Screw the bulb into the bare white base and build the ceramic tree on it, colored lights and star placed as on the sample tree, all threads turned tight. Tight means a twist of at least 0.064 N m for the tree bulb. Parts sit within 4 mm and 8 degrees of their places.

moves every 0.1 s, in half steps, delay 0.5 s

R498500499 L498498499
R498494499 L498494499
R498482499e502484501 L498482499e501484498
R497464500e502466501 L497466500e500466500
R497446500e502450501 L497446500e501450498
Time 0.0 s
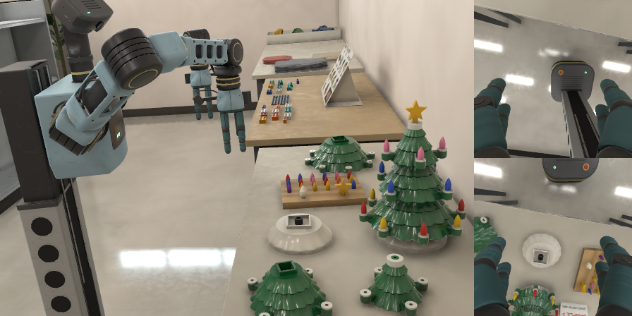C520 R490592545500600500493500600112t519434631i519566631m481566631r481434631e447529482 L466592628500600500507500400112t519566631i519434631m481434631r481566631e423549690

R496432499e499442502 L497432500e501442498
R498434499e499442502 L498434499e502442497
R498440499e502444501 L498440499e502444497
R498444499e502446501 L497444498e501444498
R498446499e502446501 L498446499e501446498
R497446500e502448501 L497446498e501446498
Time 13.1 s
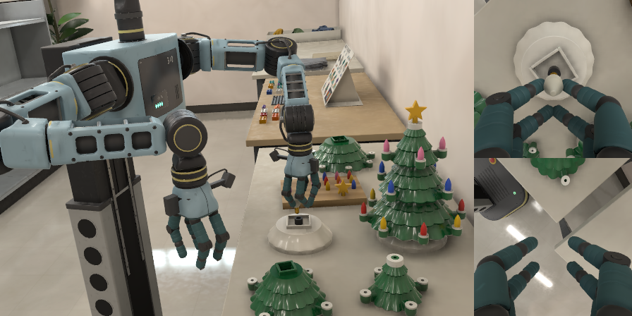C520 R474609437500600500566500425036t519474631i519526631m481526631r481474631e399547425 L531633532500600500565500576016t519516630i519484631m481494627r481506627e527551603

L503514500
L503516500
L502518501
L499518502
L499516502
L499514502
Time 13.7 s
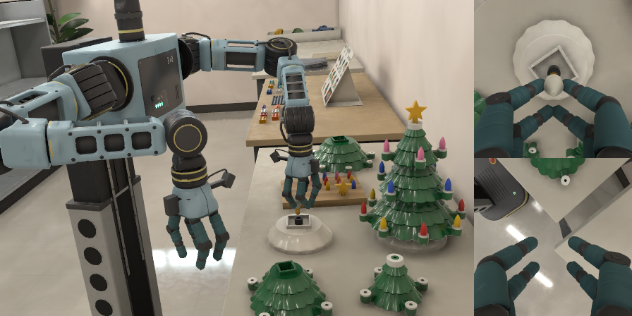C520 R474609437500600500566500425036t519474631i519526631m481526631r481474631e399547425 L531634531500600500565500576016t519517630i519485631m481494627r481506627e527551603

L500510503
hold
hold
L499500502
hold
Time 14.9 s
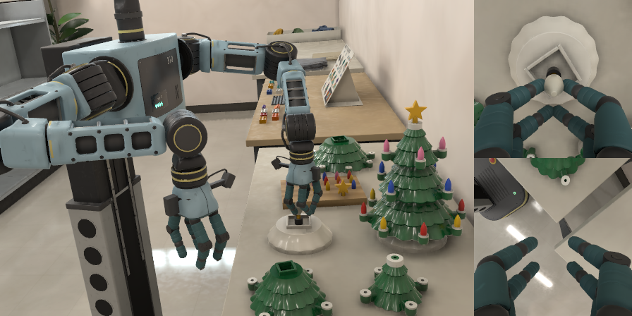C520 R474609437500600500566500425036t519474631i519526631m481526631r481474631e399547425 L531639531500600500565500576016t519517630i519485631m481494627r481506627e526554602

L479502501500632500500e501488496
L481500505500618500500e501490496
L484500508500610500500e501488498
L484500511500610500500
L486500515500620500500
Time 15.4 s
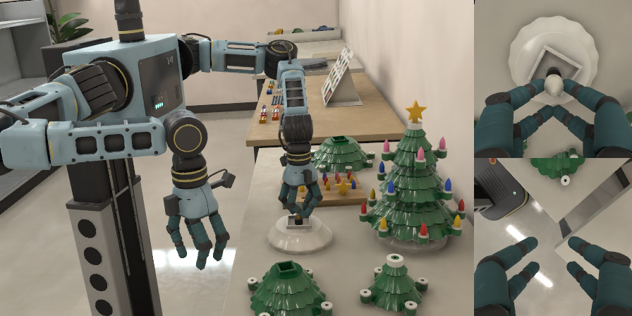C520 R474609437500600500566500425036t519474631i519526631m481526631r481474631e399547425 L529639530500600500596500529016t519517630i519485631m481494627r481506627e527552600

L487500517500632500500
L489500521500642500500
L493500522500646500500
L497502523500648500500
L502502524500650500500e501486516
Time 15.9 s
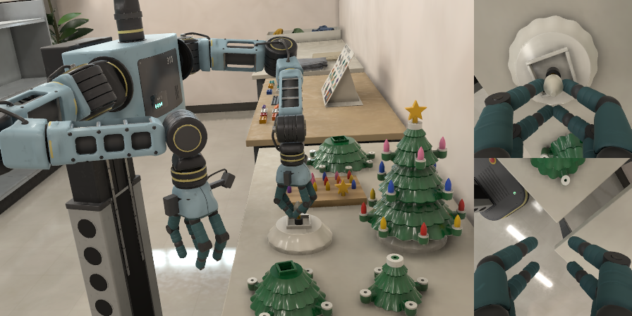C520 R474609437500600500566500425036t519474631i519526631m481526631r481474631e399547425 L525639531500600500582500442016t519516630i519484631m481494627r481506627e527550599

Re500504500 L507500523500650500500e497484513
L511500521499650502500e501484516
L515500519500648500500e500488513
L518500516500648500500e500490510
L521502511500648500500e500490503
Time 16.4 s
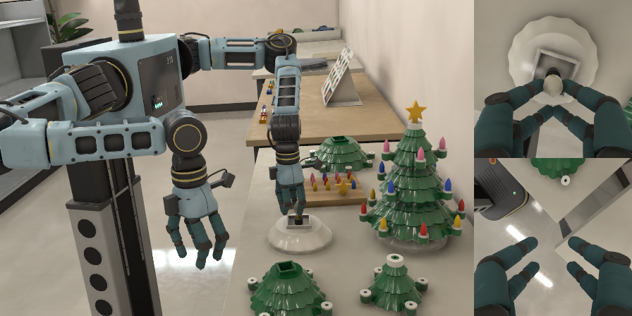C520 R474609437500600500566500425036t519474631i519526631m481526631r481474631e399547425 L523639534500600500509500400016t519516630i519484631m481494627r481506627e527548602

L522502507500650500500
L524500501500650500500
L522500497500648500500
L522500491500644500500
L519500489500638500500
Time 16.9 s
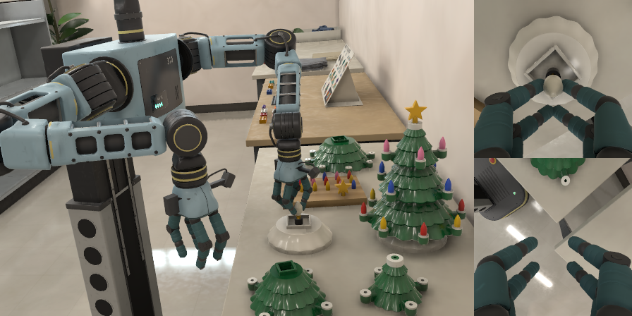C520 R474609437500600500566500425036t519474631i519526631m481526631r481474631e399548425 L525639538500600500420500440016t518516630i519484631m481494627r481506627e527546604

L514500488500614500500
L510500490500586500500
L505500494500552500500
hold
hold
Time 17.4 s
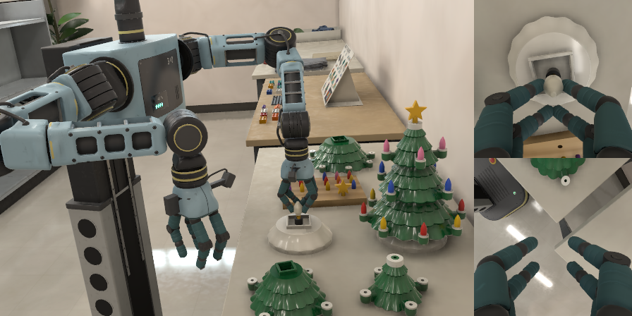C520 R474609437500600500566500425036t519474631i519526631m481526631r481474631e399548425 L530639539500600500407500537016t518516630i519484630m481494627r481506627e527545604

hold
hold
hold
Lt500492497i500515494m500506497r500494497
L497500500500502500500t500497499i500505498m500502499r500498499
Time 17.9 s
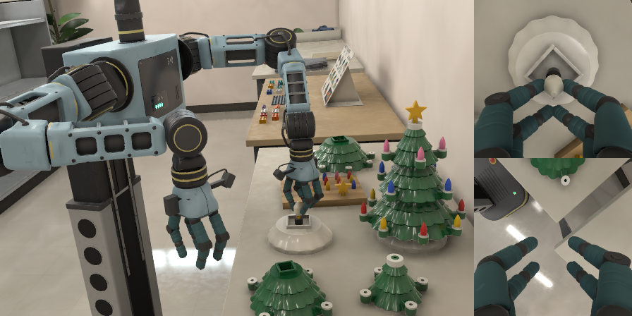C520 R474609437500600500566500425036t519474631i519526631m481526631r481474631e399548425 L532639537500600500442500582016t518517630i519485630m481494627r481506627e527545603

Lt500501500i500499500m500499500r500501500
L497500500500496500500t500503500i500497500m500497500r500503500
L496500505498476499500t500505500i500495500m500495500r500505500
L494500508498450499500t500506500i500494500m500489502r500511502e500492503
L489500511500416500500m500488503r500512503
L485498513500388500500t500501501m500489503r500510503
L479498511500370500500r500507502
L477498510500360500500m500496501
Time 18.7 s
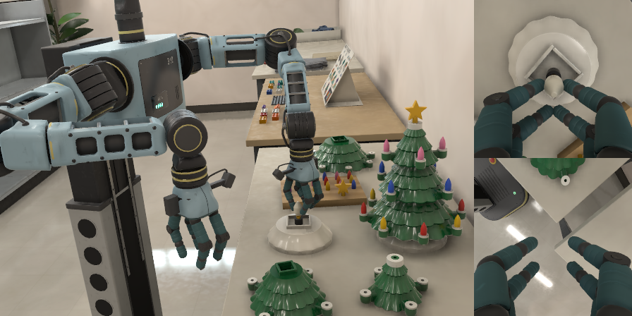C520 R474609437500600500566500425036t519474631i519526631m481526631r481474631e399548425 L532639537499600500443500582020t518519630i519483631m481493628r481508628e527545603

L476500505500354500500
L476500502500352500500m500498500
L475500496500352500500e500504493
L477498490500354500500
L483498487500354500500
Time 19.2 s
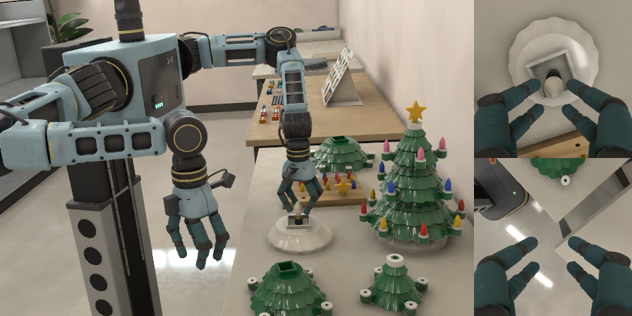C520 R474609437500600500566500425036t519474631i519526631m481526631r481474631e399548425 L530639538500600500408500539030t518524631i519477631m481480631r481521630e527544604

L485498483500352500500
L489500481500352500500
L492500481500352500500
L496500479498352499500
L500500480498352499500e499512482
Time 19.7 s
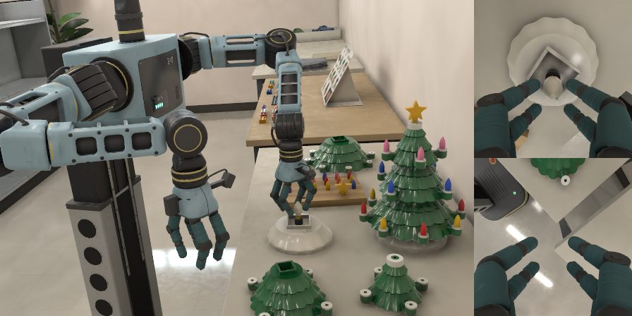C520 R474609437500600500566500425036t519474631i519526631m481526631r481474631e399548425 L525639538500600500417500444030t518523631i519477631m481477631r481523631e527545604

L507498480498352499500
L511498483500354500500
L514498485500354500500
L517498488500352500500
L520498493500352500500
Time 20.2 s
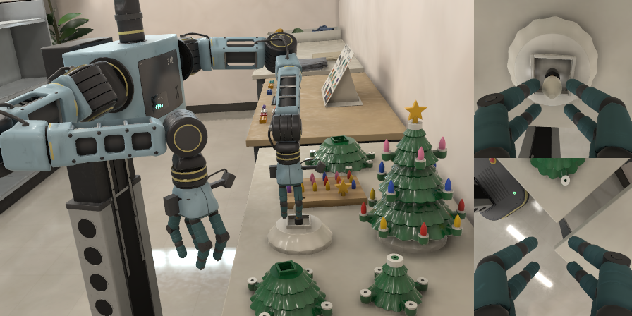C520 R474609437500600500566500425036t519474631i519526631m481526631r481474631e399548425 L523639534500600500504500400030t518523631i519477631m481477631r481523631e527548602

L522500497498354499500e498510499
L522500501498356499500e499508502
L521500506498364499500e499506504
L515498507500388500500e499506504
L512498507500416500500e500504507
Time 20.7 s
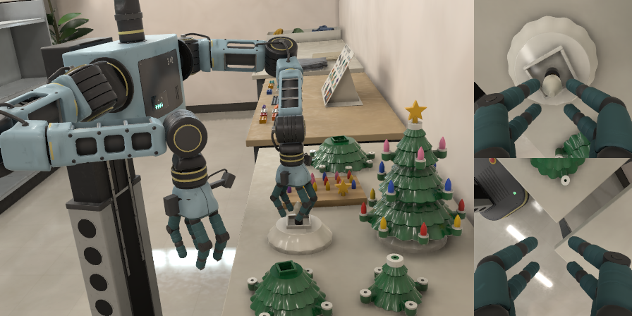C520 R474609437500600500566500425036t519474631i519526631m481526631r481474631e399548425 L526639530500600500587500450030t518523631i519477631m481477631r481523631e527551599

L506498505500448500500e500502500
hold
hold
hold
hold
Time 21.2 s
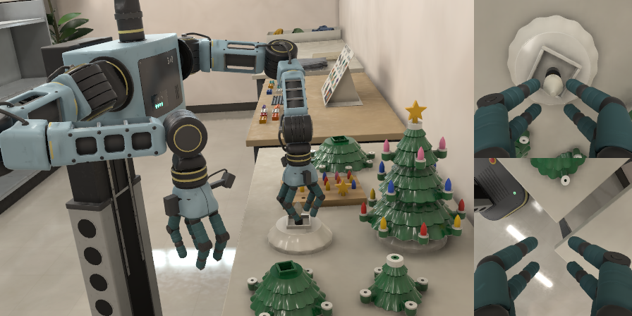C520 R474609437500600500566500425036t519474631i519526631m481526631r481474631e399548425 L530639530500600500591500541030t518523631i519477631m481477631r481523631e527552600

hold
Lt500489499i500511500m500511500r500490500
L498500503500502500500t500496499i500504499m500505499r500495499
Lt500496500i500503500m500503500r500496500
Lt500501500i500504500m500504500r500495500
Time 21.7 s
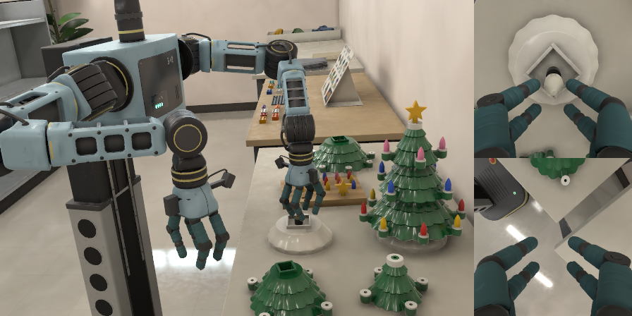C520 R474609437500600500566500425036t519474631i519526631m481526631r481474631e399548425 L531639530500600500580500561030t518523631i519477631m481477631r481523631e527553600

Li500499501r500496501
L499498502498504499500
L497498500498522499500t500497499i500503499m500502499r500498499
L493500500500546500500t500492497i500511496m500508496r500491495
L487500497500580500500t500487496i500519493m500516493r500484492
L481500498500610500500t500487495i500520492m500516493r500484492
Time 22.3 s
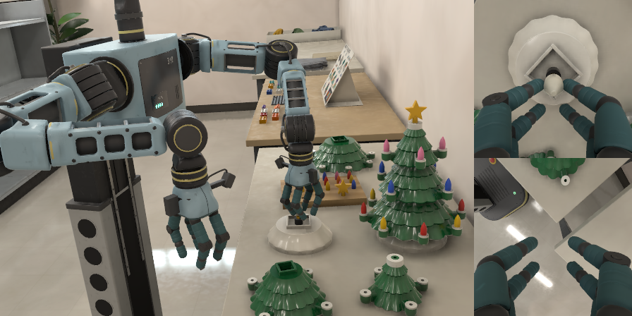C520 R474609437500600500566500425036t519474631i519526631m481526631r481474631e399548425 L531639530500600500580500560020t518519631i519483631m481484631r481515631e527553600

L477498500500630500500t500488496m500511495r500489495
L475498503500640500500
L477498507500646500500e501486498
L479500511500646500500e502484501
L481500515500648500500e502484501
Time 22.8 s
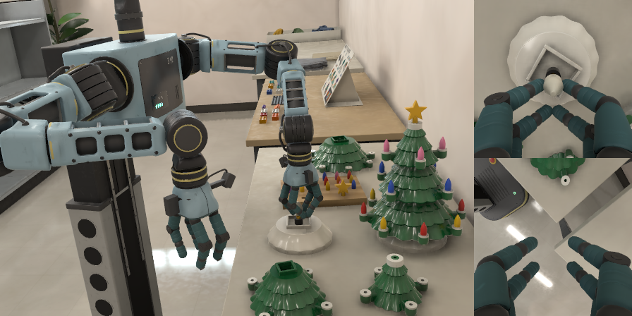C520 R474609437500600500566500425036t519474631i519526631m481526631r481474631e399548425 L530639530500600500594500535016t518516630i519484630m481493627r481505627e527552600

L484500521500648500500
L489500521500648500500
L493500525500648500500
L498500526500648500500
L502500524500648500500
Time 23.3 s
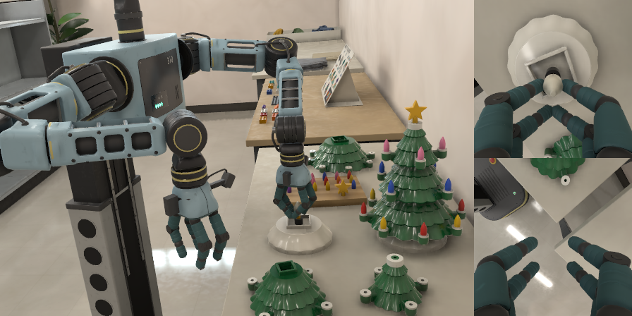C520 R474609437500600500566500425036t519474631i519526631m481526631r481474631e399548425 L525639530500600500582500443016t518516630i519484631m481494627r481505627e527551599

L507500523500646500500e501484516
L511500521500646500500e501482508
L517500518500648500500
L519500515500648500500
L521498511500648500500
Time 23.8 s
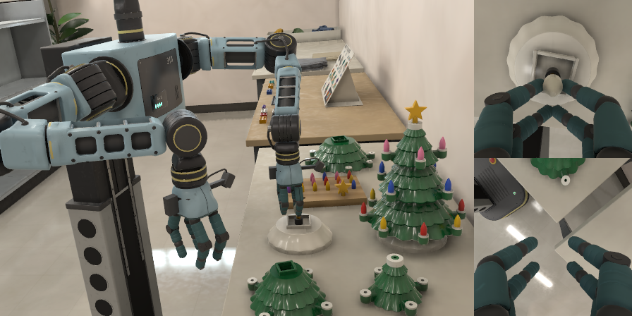C520 R474609437500600500566500425036t519474631i519526631m481526631r481474631e399548425 L523640535500600500496500400016t518516630i519484631m481494627r481505627e527548602

L524500505500648500500
L524500501500648500500
L522500497500646500500e500494490
L522500491500642500500
L519500489500636500500
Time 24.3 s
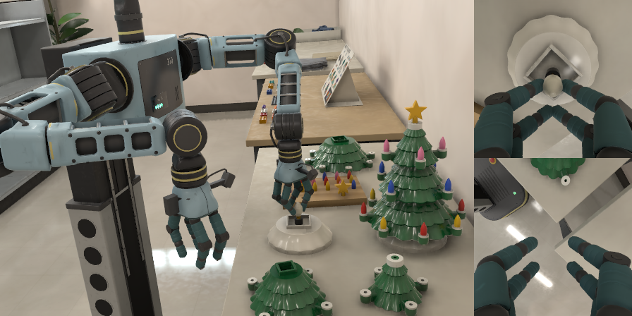C520 R474609437500600500566500425036t519474631i519526631m481526631r481474631e399548425 L525640539500600500413500450016t518516630i519484631m481494627r481505627e527546604

L514500488500612500500
L509500489499584502500
L503500492499552502500
hold
L498500499498510499500
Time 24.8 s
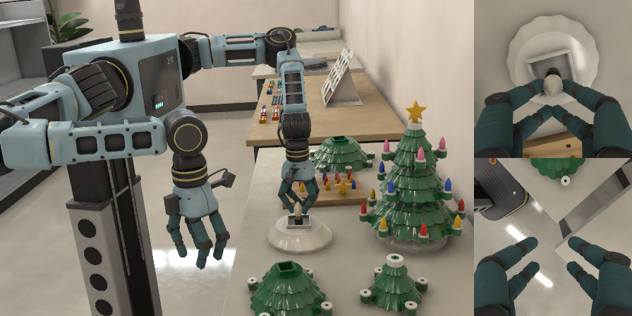C520 R474609437500600500566500425036t519474631i519526631m481526631r481474631e399548425 L530640539500600501411500546016t518516630i519484631m481494627r481505627e527545604

hold
hold
hold
L498498499500500500500t500491497i500515494m500507497r500493497
Lt500497499i500505498m500502499r500498499
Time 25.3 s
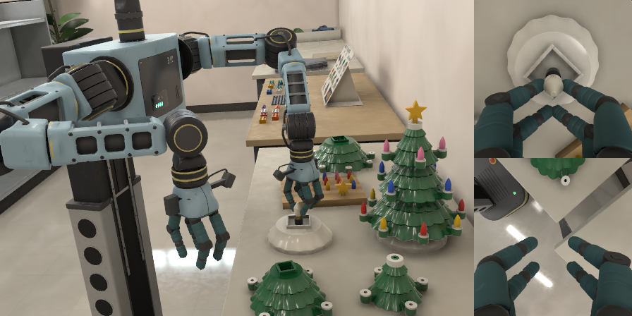C520 R474609437500600500566500425036t519474631i519526631m481526631r481474631e399547425 L532640537500600500442499582016t518516630i519484631m481494627r481505627e527545603

Lt500501500i500499500m500499500r500501500
L497500500500494500500t500503500i500497500m500497500r500503500
L495500504500476500500t500504500i500495500m500495500r500505500
L492500507500450500500t500506500i500493500m500489502r500512502
L489500511500416500500i500496500m500489502r500513502
L483500512500388500500t500502500m500490502r500511502e500498510
L479500511500370500500m500494502r500507502e500496510
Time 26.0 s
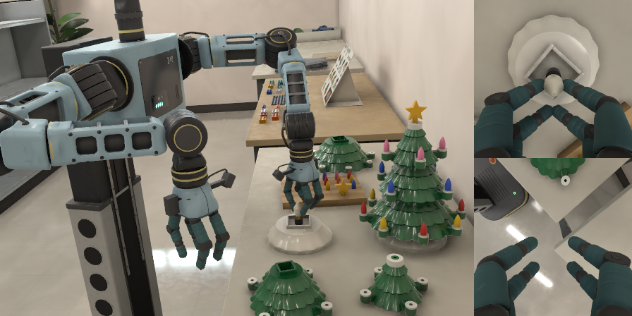C520 R474609437500600500566500425036t519474631i519526631m481526631r481474631e399547425 L532640537500600500443500582018t518518631i519483631m481493628r481506628e527545602

L477498510500360500500t500499500m500496501e500498503
L476498505500354500500
L476498502500352500500
L476498495498352499500r500501500
L478500493500352500500
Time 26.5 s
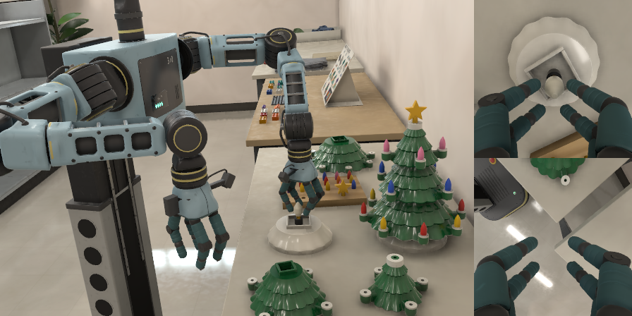C520 R474609437500600500566500425036t519474631i519526631m481526631r481474631e399547425 L531640538500600500417500555030t518524631i519477631m481481630r481519629e527545604

L481500488500354500500
L485500483500354500500e500512487
L489498481500352500500e500510487
L491498478500352500500e499510484
L496498479498352499500e499512482
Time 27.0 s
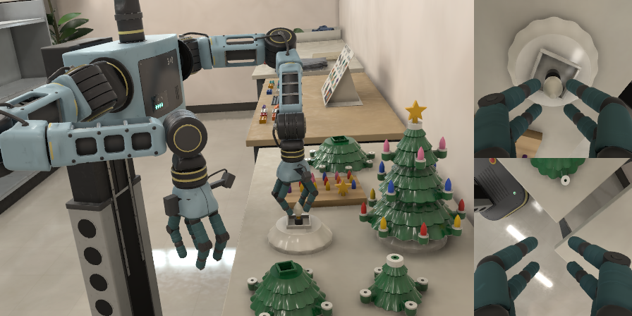C520 R474609437500600500566500425036t519474631i519526631m481526631r481474631e399548425 L526640539500600500408500461029t518523631i519477631m481478631r481522631e527545604

L501500478498352499500e499512482
L507500480498352499500
L509498482500354500500
L514498485500354500500
L517498488500354500500
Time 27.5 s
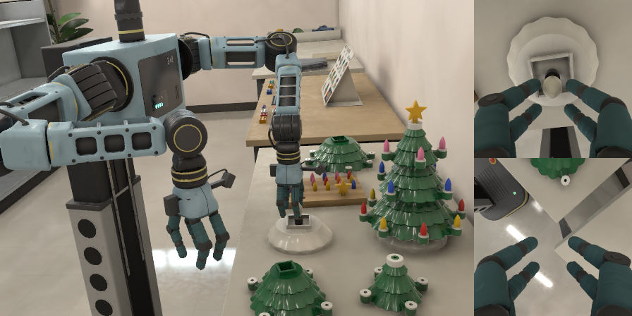C520 R474609437500600500566500425036t519474631i519526631m481526631r481474631e399548425 L523640535500600500484500401029t518523631i519477631m481477631r481523631e527548602

L520500493500352500500
L521500499500352500500e499508502
L522498501498356499500e499506504
L519498505498364499500e500504507
L515500507500388500500e499506504
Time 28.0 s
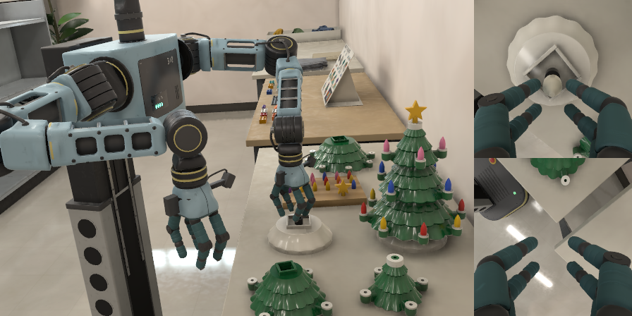C520 R474609437500600500566500425036t519474631i519526631m481526631r481474631e399548425 L525640531500600500575500433029t518523631i519477631m481477631r481523631e527550599

L512500507500416500500
L508500506500448500500
hold
hold
hold
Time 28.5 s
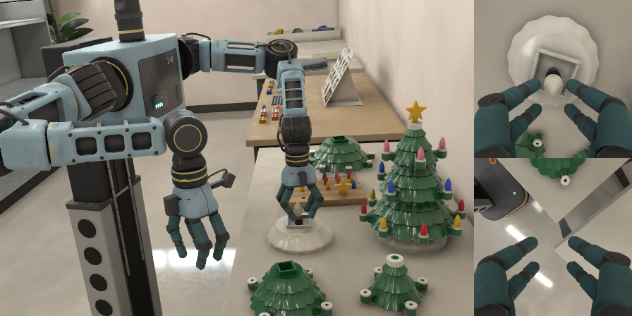C520 R474609437500600500566500425036t519474631i519526631m481526631r481474631e399548425 L529640530500600500597500526029t518523631i519477631m481477631r481523631e527552599

hold
hold
L498498503500502500500t500489500i500510500m500510500r500490500
Lt500497499i500505499m500504499r500495499
Lt500497500i500503500m500503500r500497500
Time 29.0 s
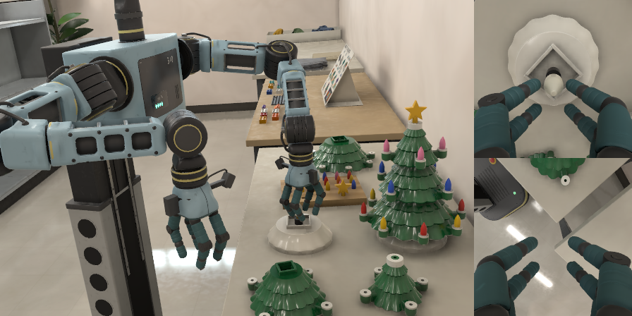C520 R474609437500600500566500425036t519474631i519526631m481526631r481474631e399547425 L531640530500600500580500560029t518523631i519477631m481477631r481523631e526553600

Lt500501500m500504500r500496500
L499498502t500501501m500503501
L499498502500504500500m500504500
L496500499500522500500t500498499i500503499r500498499
L491500498500546500500t500492498i500511497m500509497r500491497
L487500497500580500500t500495500i500504500m500502500r500498500
L481500498498610499500t500498499i500502499m500502499r500498499
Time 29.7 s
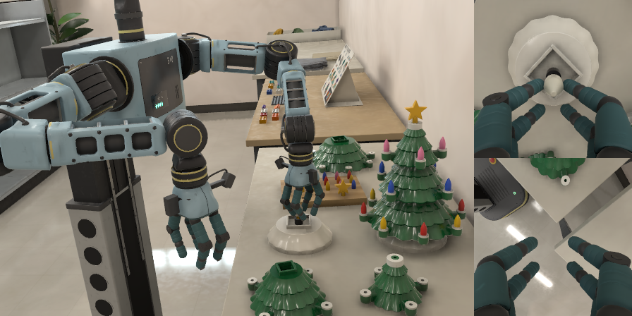C520 R474609437500600500566500425036t519474631i519526631m481526631r481474631e399547425 L531640531500600500580500560021t518519631i519482631m481483630r481517631e526553600

L477500500498630499500t500494497i500510496m500507497r500494497
L476500502500640500500t500489495i500518492m500514493r500486493
L477500507500646500500i500519492m500514493e501486498
L479500511500648500500t500489496m500511495r500489495e502484501
L481498515500648500500e502484504
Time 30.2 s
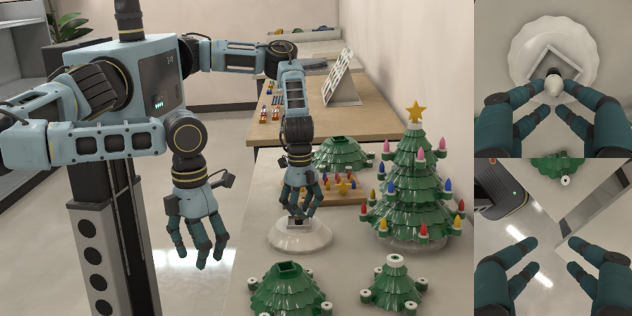C520 R474609437500600500566500425036t519474631i519526631m481526631r481474631e399547425 L530640530500600500591500542017t518517631i519484631m481490630r481510629e526553600

L483498519500648500500e502486504
L489498521500646500500
L492498524500646500500
L496498525500648500500
L502500524500648500500
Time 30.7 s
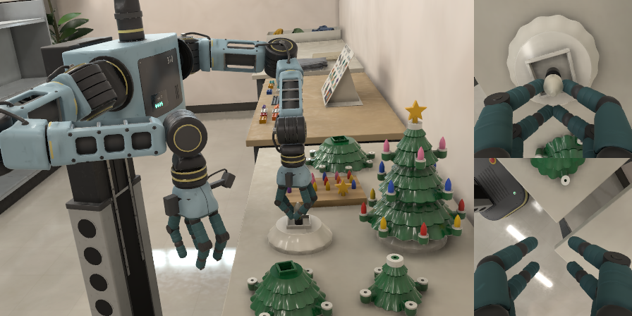C520 R474609437500600500566500425036t519474631i519526631m481526631r481474631e399547425 L525640530500600500582500443016t518516630i519484630m481494628r481506627e527550599

L507500523500648500500
L511498521500648500500e500484513
L514498518500648500500e501484506
L519500515500648500500e500484503
L520500510498648499500
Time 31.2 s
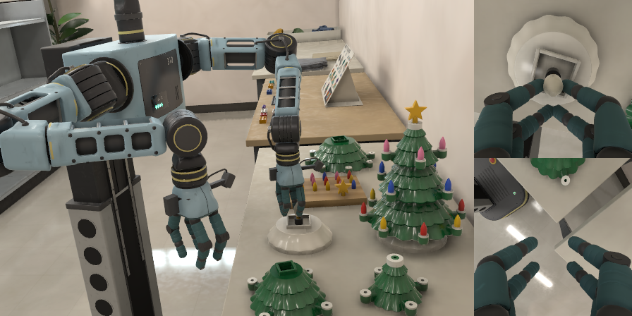C520 R474609437500600500566500425036t519474631i519526631m481526631r481474631e399548425 L523640534500600500506500400016t518516630i519484630m481495628r481506628e527548601

L522498507498648499500
L522498501500648500500
L522498497500646500500
L520500490500644500500
L519500489500636500500
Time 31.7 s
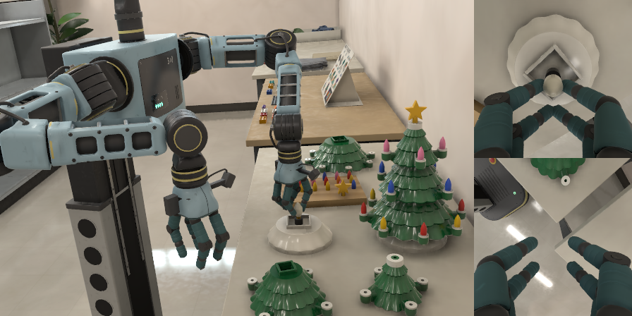C520 R474609437500600500566500425036t519474631i519526631m481526631r481474631e399548425 L525640539500600501419500442016t518516630i519484630m481495628r481506628e527546604

L513498487500612500500
L507498490500584500500e500498490
L503498492500552500500e500496490
hold
hold
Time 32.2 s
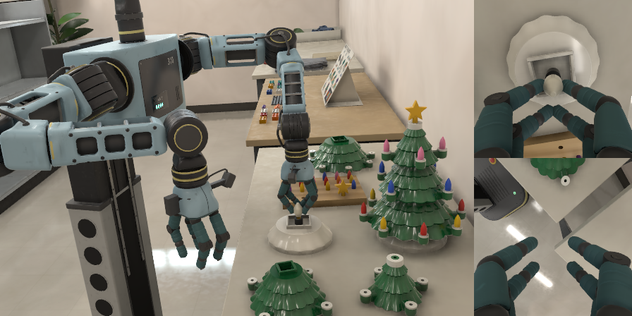C520 R474609437500600500566500425036t519474631i519526631m481526631r481474631e399548425 L530640539500600500407500537016t518516630i519484630m481495628r481506628e527545604

hold
hold
hold
Lt500492497i500515494m500508496r500492496
L497498500499500502500t500497499i500505498m500503499r500497499
